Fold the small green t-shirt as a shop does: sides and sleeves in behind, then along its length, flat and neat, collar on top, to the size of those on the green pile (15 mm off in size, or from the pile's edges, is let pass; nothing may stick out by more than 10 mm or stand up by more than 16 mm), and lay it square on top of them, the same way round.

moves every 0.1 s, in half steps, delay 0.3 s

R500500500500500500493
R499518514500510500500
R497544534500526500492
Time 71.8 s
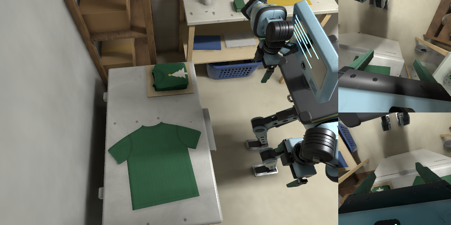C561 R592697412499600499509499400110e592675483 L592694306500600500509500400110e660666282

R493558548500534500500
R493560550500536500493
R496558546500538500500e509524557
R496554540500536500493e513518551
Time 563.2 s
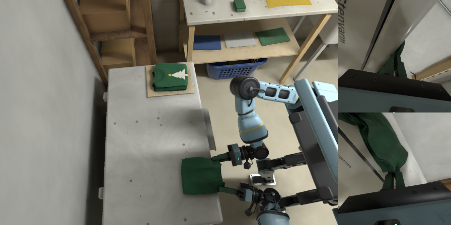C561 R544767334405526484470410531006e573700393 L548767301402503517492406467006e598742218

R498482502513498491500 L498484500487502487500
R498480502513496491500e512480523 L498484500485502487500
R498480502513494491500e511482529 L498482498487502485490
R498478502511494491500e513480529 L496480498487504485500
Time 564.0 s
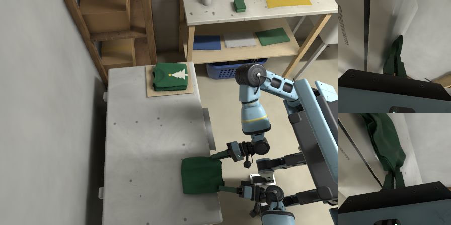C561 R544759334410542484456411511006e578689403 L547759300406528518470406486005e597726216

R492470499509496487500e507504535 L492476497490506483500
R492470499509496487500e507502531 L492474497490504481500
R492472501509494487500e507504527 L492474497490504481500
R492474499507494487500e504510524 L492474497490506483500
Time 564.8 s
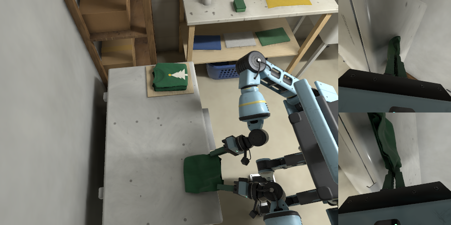C561 R540747334421559485441419497006e581691416 L544748299417553519446416502005e601709214

R490476497505496486500 L488474499496504482500
R490478499505498486500e500500500 L488476499496504483500
R490480499503498488500e496510500 L488474499498502484500
R490484499503498488500e496508500 L490478499499502486500
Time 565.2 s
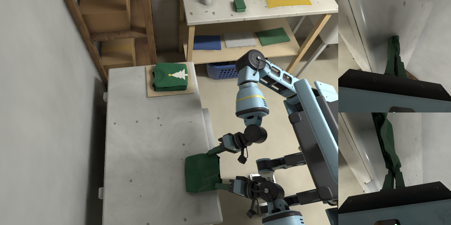C561 R538741334428569486432427491006e581691418 L541742299428566520434425506005e603701215

R494490499e498504502 L494486499499502492500
hold
hold
L500500500
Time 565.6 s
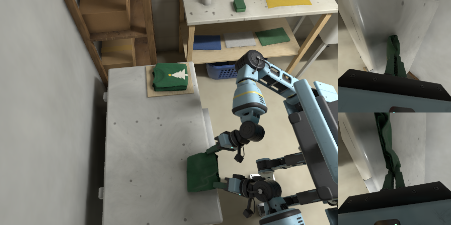C561 R536737334434574487427433489006e581692418 L539737299434573521427432508005e603698216

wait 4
R496492500501500492500 L494494497501500492500
R490484499502500484500 L488486497501500486500
R488482499502500482500 L486482497500500484500
R488482501502500482500 L488480499500500484500e497484514
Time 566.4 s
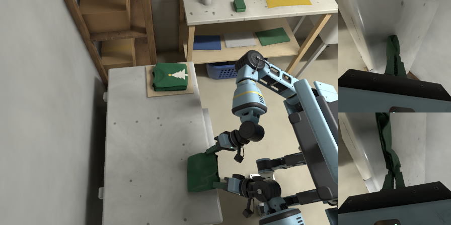C561 R536737334434574487427433489006e581693418 L539737299435573520427432508005e603698216

R488478501502498482500 L488478499502500482500e496482516
R490478499502498482500 L488478499502500482500e492492515
R490480497502500482500 L488480499502500480500e490496517
R488478499502500480500 L488482497502500480500
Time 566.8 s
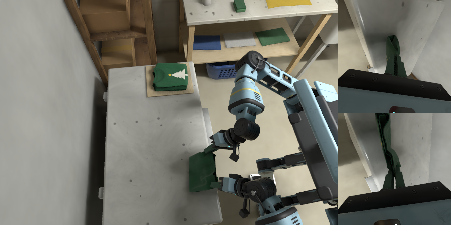C561 R533734334444582488419442489006e580692416 L537734299444580521420441508005e602696219

R490478499502500480500 L490478497502500480500
R492478499502500480500 L490478499502498480500
R492478501502500480500 L490478499502498480500
R490478501502500480500 L490478499502500480500
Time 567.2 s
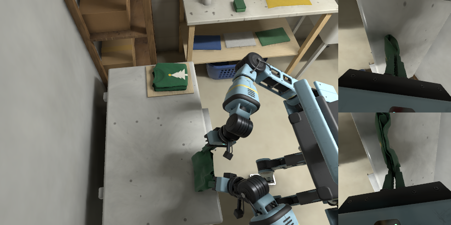C561 R531729334456589489412455487006e580691412 L534729298456587523412453507005e600694223

R490478499504500480500 L492480497500500478500
R492478499504500478500 L492480497500500478500
R494478499502500478500 L492478497502500480500
R494480499502500480500 L494478499502500480500
